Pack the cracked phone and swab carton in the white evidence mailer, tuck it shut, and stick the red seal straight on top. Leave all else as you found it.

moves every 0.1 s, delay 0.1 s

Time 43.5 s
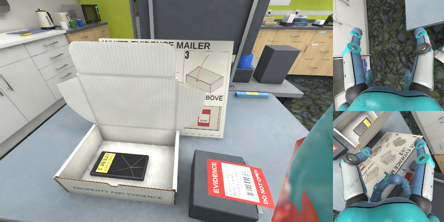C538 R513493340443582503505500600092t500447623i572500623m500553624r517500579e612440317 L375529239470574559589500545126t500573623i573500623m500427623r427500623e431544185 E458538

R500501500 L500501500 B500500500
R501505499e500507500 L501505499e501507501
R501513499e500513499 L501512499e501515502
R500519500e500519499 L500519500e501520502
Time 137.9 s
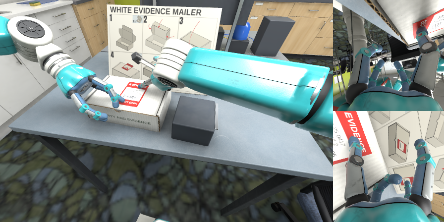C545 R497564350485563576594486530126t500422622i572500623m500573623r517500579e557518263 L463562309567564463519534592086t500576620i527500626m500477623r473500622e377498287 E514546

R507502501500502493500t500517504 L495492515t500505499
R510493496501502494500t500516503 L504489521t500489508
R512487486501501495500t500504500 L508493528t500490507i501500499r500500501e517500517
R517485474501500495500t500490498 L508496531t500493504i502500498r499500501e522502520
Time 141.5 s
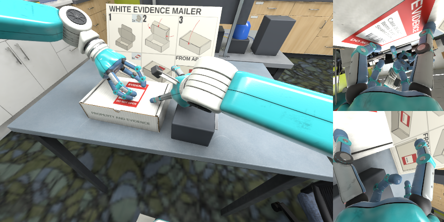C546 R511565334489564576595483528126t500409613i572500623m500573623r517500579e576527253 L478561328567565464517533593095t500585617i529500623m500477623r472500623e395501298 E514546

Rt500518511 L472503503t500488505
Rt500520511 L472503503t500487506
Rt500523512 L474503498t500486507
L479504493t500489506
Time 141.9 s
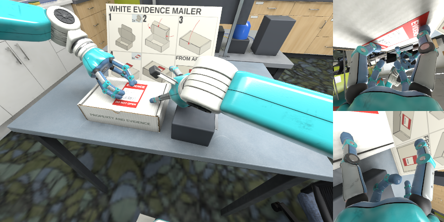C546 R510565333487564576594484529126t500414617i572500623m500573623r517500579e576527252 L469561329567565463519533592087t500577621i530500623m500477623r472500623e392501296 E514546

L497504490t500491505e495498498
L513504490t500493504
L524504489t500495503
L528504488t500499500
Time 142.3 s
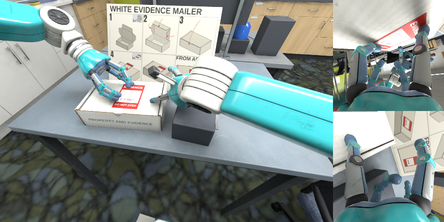C546 R509565333486564576594484530126t500418619i572500623m500573623r517500579e577527253 L468561327567565464517533593089t500579621i530500623m500477623r472500623e389499295 E514546

L525504485t500499500
L517504485t500496500
L500503490t500488504
L484503495t500479509
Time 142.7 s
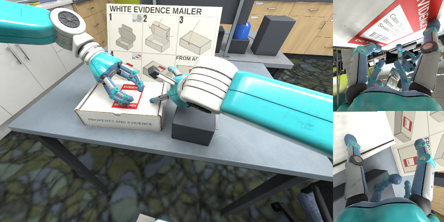C546 R509565333486564575594484531126t500417619i572500623m500573623r517500579e576527253 L477561323567565465517533593100t500590613i530500623m500477623r472500623e392501296 E514546

L475503499t500471513
L473503502t500485509e490495495
L474503502t500484507
L479503498t500489505
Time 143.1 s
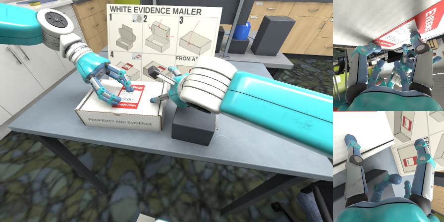C546 R509565333487564576594484530126t500418619i572500623m500573623r517500579e576528253 L468561323567565463518533592074t500564627i530500623m500477623r472500623e387500294 E514546

L496504493t500505499
L513504490t500523491
L524504490t500529486
L526505492t500526486
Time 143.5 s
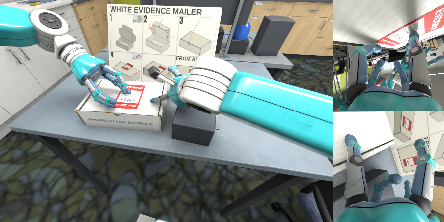C545 R509565333487564576594484530126t500419620i572500623m500573623r517500579e576528253 L468561320567565464518534592078t500569626i530500623m500477623r472500623e385499292 E514546

L525505492t500522484
L521505490t500518484e510504505
L512504485t500510491e503501502
L503503481t500494506
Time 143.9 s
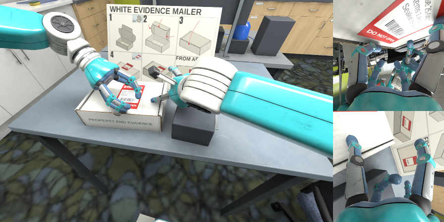C546 R509565333487564576594484530126t500419620i572500623m500573623r517500579e576527253 L476562317567565464518534593105t500595609i530500623m500477623r472500623e388501294 E514546

L497503479t500484513
L495502480t500479516
L495503481t500472517
L495504483t500463516
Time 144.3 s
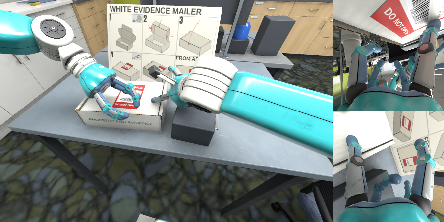C546 R509565333487564576594484530126t500420620i572500623m500573623r517500579e576527253 L476562308567565464518533593097t500587616i530500623m500477623r472500623e384500291 E514546

L497505489t500462512
L498505494t500472507
Lt500485504
Lt500497500
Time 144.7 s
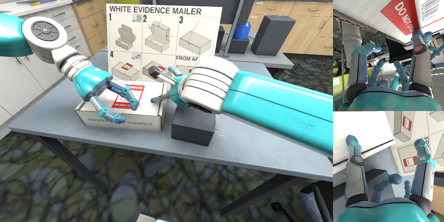C546 R509565333486564575594485531126t500419620i572500623m500573623r517500579e576527252 L475562306568565465517532593079t500569625i530500623m500477623r472500623e382500289 E514546

R508512503501503491500 L499503492t500508496
R505507501500502493500e497497503 L499498495t500515492
R503500500500501495500 L498495498t500517490
R504490500501500496500 L497497499
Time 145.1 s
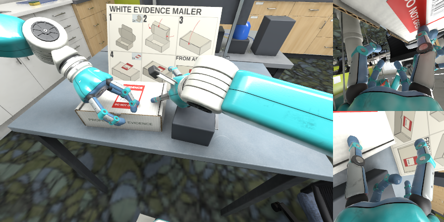C546 R509565333486564575594485530126t500421621i572500623m500573623r517500579e577527253 L476561304567564463518534592087t500578621i530500623m500477623r472500623e382500289 E514546

R504480498501500497500 L497501497t500507495
R503472496 L499504495t500494504
R504470496e508492507 L499506497t500485509
R504474497e508492507 Lt500476514
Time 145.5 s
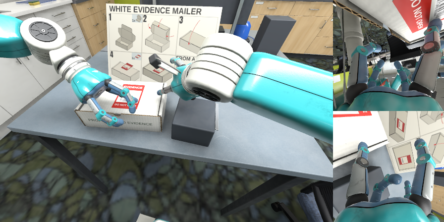C546 R511556331487564575594483531124t500436628i572500623m500573623r517500579e579526253 L475561304567564463518534592100t500590613i530500623m500477623r472500623e381500289 E514546

R504482498500500500500 Lt500475513
R502490499 Lt500474512
Lt500477508
Lt500489503
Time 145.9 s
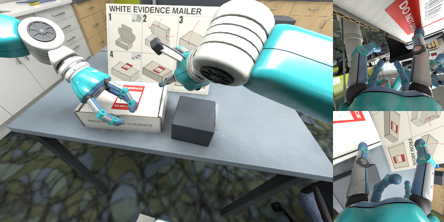C546 R512550331487564575594482531124t500436628i572500623m500573623r517500579e581523255 L475561304567565465518532593080t500570625i530500623m500477623r472500623e381499288 E514546

Lt500504497
Lt500518490
L499503496t500526485
L499496500498500501500t500530482
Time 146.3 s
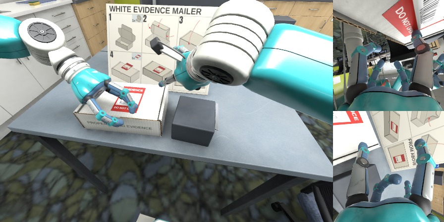C546 R512550331487564576594482531124t500436628i572500623m500573623r517500579e581523256 L475561303567564463518533592079t500570624i530500623m500477623r472500623e381500288 E514546

L499489504t500521486
L500482504500500500500t500506497
L500483501501500500500t500490508e496488503
L500489500t500484511
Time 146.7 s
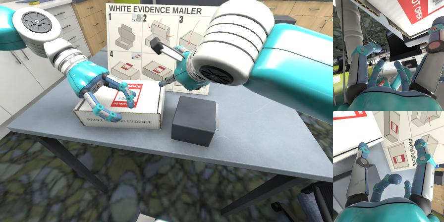C546 R512550331487564575594482531124t500436628i572500623m500573623r517500579e581523255 L474557304567565463518534592104t500594610i530500623m500477623r472500623e380498288 E514546

L500496500t500485509
Lt500491505
hold
Lt500498501
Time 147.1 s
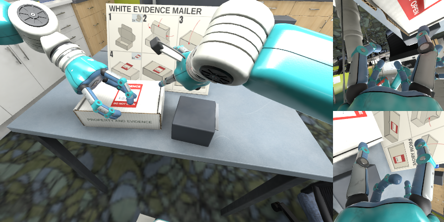C546 R512550331487564575594482531124t500436628i572500623m500573623r517500579e581523255 L475555304567565464518533593087t500577621i530500623m500477623r472500623e380495289 E514546

hold
L500499499
L501498498
hold
hold
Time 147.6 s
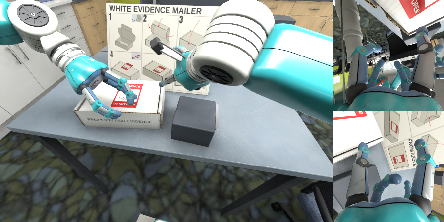C546 R512550331487564575594482531123t500436628i572500623m500573623r517500579e581523255 L475555304567565464518533593086t500576622i530500623m500477623r472500623e380495289 E514546

L500499499
hold
L499495499t500488503i524500500m500471500r475500500
L497486498t500486501i532500500m500461500r466500500
R497499501 L491475497t500497501i537500500m500457500r462500500
R489502504500498499500 L483466494t500506499i527500499m500470498r473500499
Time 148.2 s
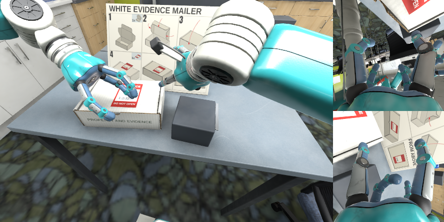C546 R512550331487564575594482531123t500436628i572500623m500573623r517500579e581523255 L474551304567565464518533593101t500564624i552500624m500450625r448500624e379494289 E514546

R479505508500495498500 L471463492499500500500
R467509513501492497500e476491513 L457465488r494500499
R462512516501490497500 L448468485
R467514514501491497500 L447470485e471454465
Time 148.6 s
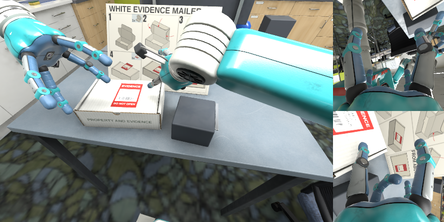C546 R501553336483564575590479538123t500436628i572500623m500573623r517500579e574522259 L459537300567565464517534592126t500572623i573500623m500428623r428500623e368482282 E514546

R477515508500494498500 L455473487
R489516504 L468479490500501500500
R497517501 L480488494
R501516500 L491494498
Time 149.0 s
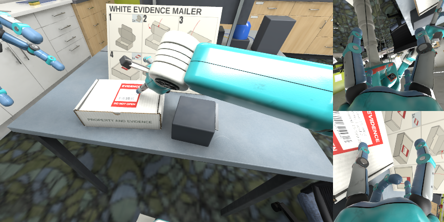C546 R493561339479565573587477545123t500436628i572500623m500573623r517500579e565519261 L442527295567565463518534592126t500573623i573500623m500428623r428500623e359464269 E514546

R501512500
R502512500500500499500 L500499500
R502510500
R502502500
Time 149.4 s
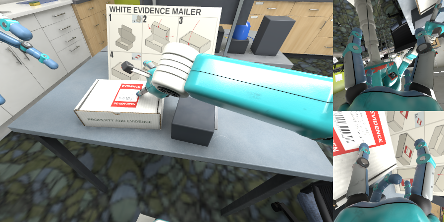C546 R492563340476564574587480545122t500438629i572500623m500573623r517500579e564521260 L441526295567565463518534592126t500573623i573500623m500428623r428500623e358462268 E514546

R502497496e501498503
R501495489
R500498484
R500505489
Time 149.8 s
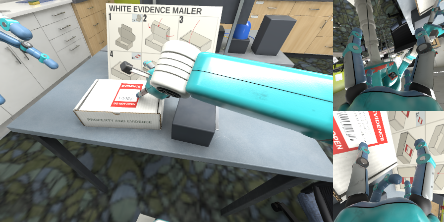C546 R493562337478565573587478545123t500437628i572500623m500573623r517500579e565521260 L441526295567565463518534592126t500573623i573500623m500428623r428500623e358462267 E514546

R500510497
R501512500
R502510501
R502502501 L499500501
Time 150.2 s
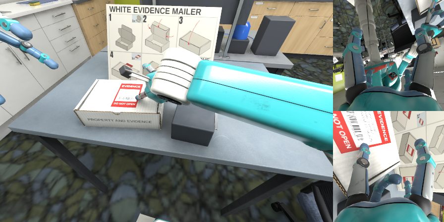C546 R492563335476564574587480545121t500439629i572500623m500573623r517500579e566523259 L441526295567565463518534592126t500573623i573500623m500428623r428500623e358462268 E514546

R501496497
R500495489e502501499
R499497484e503503497
R500505490e501504496
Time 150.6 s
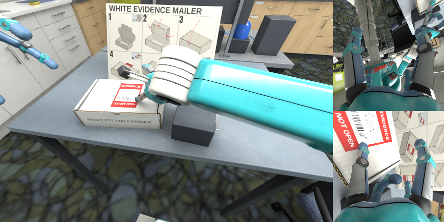C546 R493562332479565573586478545123t500436628i572500623m500573623r517500579e567523258 L441526295567565463518534592126t500573623i573500623m500428623r428500623e358462267 E514546

R500511497e498503496
R501511500
R502512501
hold
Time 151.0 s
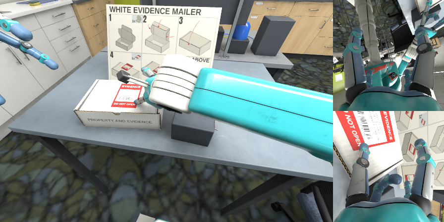C546 R492563330477564574587480545122t500438629i572500623m500573623r517500579e567524257 L441527295567565463518534592126t500573623i573500623m500428623r428500623e358462268 E514546

hold
hold
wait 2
L499500502
L498500503
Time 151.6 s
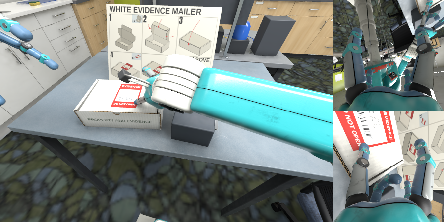C546 R492563330476564573587481546122t500438629i572500623m500573623r517500579e568525257 L441527295567565463518534592126t500573623i573500623m500428623r428500623e358462268 E514546

hold
hold
R502507501
R502503502
R502498502
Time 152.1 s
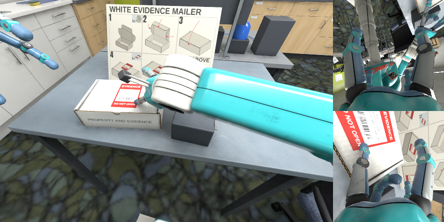C546 R492563330476564573587481545122t500438628i572500623m500573623r517500579e568525257 L440527296567565463518534592126t500573623i573500623m500428623r428500623e358463268 E514546

R502493502
R503485501
R503477500
R502477499e505493507
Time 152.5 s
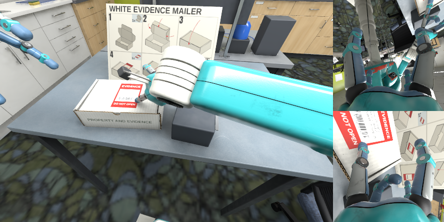C546 R494561331479565573587478545124t500436628i572500623m500573623r517500579e568524257 L440527296567565463518534592126t500573623i573500623m500428623r428500623e358463268 E514546

R502482500e505494507
R501490500e503497504
R501495500
hold
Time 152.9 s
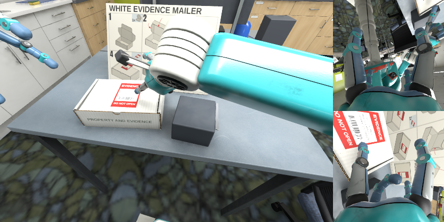C546 R494553331479565573586477545124t500436628i572500623m500573623r517500579e570521260 L440526296567565463518534592126t500573623i573500623m500428623r428500623e358462267 E514546

hold
R501488498t500499499i495500500m500495500r491500520
R505477497t500491495i501500500m500499500r445500548
R516468496500501500500i502500500m500501500r419500543
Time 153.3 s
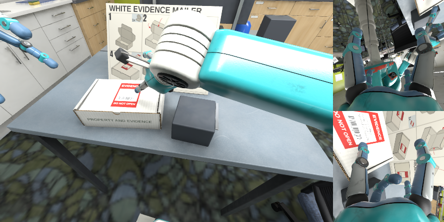C546 R495551331479565573586477545122t500436628i571500623m500572623r516500582e571521260 L440526296567565463518534592126t500573623i573500623m500428623r428500623e358462267 E514546

R528465494500503500500i503500500r421500524e525492503
R544471492500505500500r447500500e537494497
R558480490500506500500e546498488
R564485489500506500500e550499482
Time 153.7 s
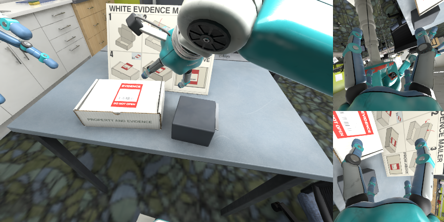C546 R507538328482565574588477542126t500427623i573500623m500573623r436500627e581518260 L440526296567565463518534592126t500573623i573500623m500428623r428500623e358462268 E514546

R564486489500506500500e549497479
R561486490500506500500e545494478
R556487490500506500500e540492477
R543490492500505499500e530493482
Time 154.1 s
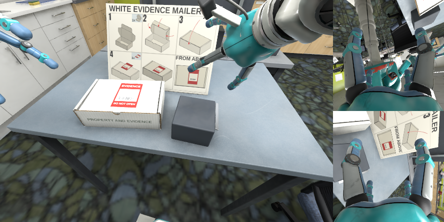C546 R534532324488565575591477534126t500427623i573500623m500573623r427500624e602517252 L440526295567565463518534592126t500573623i573500623m500428623r428500623e358462268 E514546

R528493495500503499500e519494488
R513496498
R504497499
hold
